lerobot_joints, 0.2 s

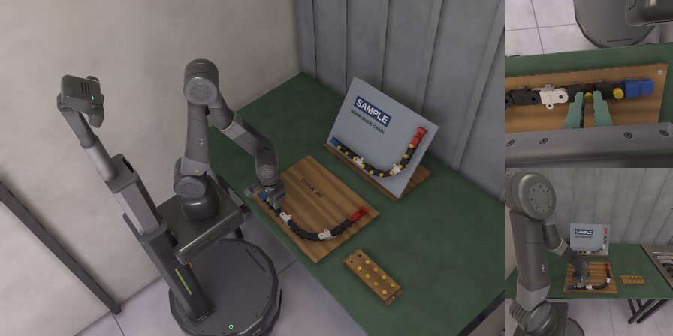R joints 33 26 123 0 31 147, 264 -209 54, 0 0 -100, 1 100 0, 13. Torso joints 481. Base. Camera -204 -1047 1393, 29 59 -76, 80 -59 -15
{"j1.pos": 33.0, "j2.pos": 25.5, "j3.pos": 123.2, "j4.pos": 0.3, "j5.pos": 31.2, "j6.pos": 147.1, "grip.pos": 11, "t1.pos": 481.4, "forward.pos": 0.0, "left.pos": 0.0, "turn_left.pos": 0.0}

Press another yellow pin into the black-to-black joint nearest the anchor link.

{"j1.pos": 32.8, "j2.pos": 27.3, "j3.pos": 123.6, "j4.pos": 0.2, "j5.pos": 29.0, "j6.pos": 147.4, "grip.pos": 6, "t1.pos": 481.1, "forward.pos": 0.0, "left.pos": 0.0, "turn_left.pos": 0.0}
